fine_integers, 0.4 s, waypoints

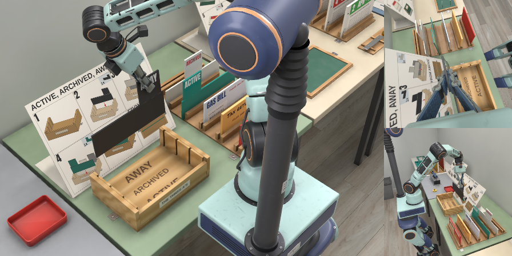R 467 -9 267, -5 -46 -89, -100 -1 6, 4. Base. Camera -480 765 1237, 52 -52 -68, -71 -70 0
46734,-928,26736,19576,-19060,4101,410,0,0,0

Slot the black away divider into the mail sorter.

46015,842,22670,19651,-19100,3998,108,22,-49,6
